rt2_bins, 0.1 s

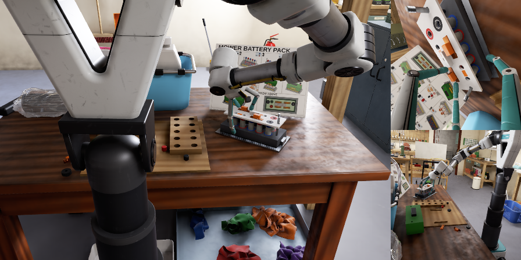R 642 -306 97, 54 -31 -78, 10 94 -31, 88, tips 0 -29 200, 81 47 200, -25 14 199. Base. Camera -447 -154 596, 88 2 -47, 3 -100 0

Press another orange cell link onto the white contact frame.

0 125 130 134 128 128 128 126 128 128 128 128 128 128 128 128 128 128 128 128
